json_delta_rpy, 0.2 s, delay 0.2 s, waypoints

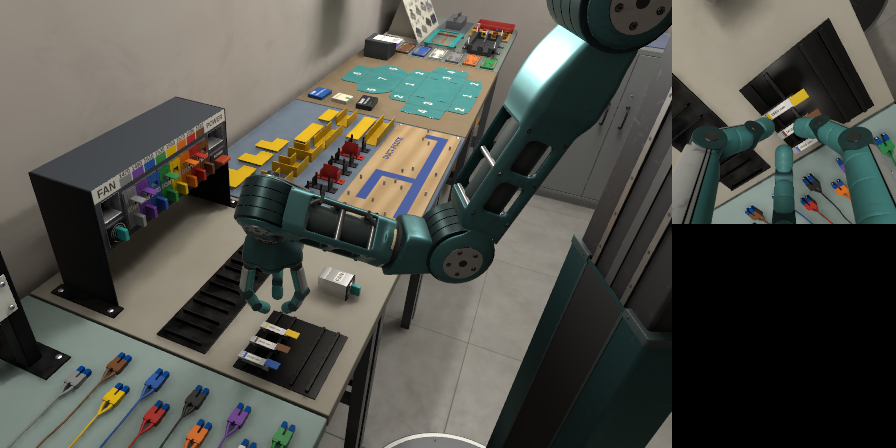R 426 -61 91, -4 1 -100, 3 100 1, 22, tips 0 -19 153, 17 10 153, -17 10 153. Base. Camera 395 551 684, -8 -81 -58, -100 4 7

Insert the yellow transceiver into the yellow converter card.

{"arm": {"position": {"x": -6.9, "y": 5.8, "z": -4.4}, "rotation": {"roll": 1.0, "pitch": 1.5, "yaw": 0.7}, "index": {"index_x": -0.4, "index_y": -0.1, "index_z": 0.0}, "middle": {"middle_x": -0.3, "middle_y": 0.5, "middle_z": 0.1}}, "base": {"forward": 0.1, "left": 0.0, "turn_left": 0.0}}
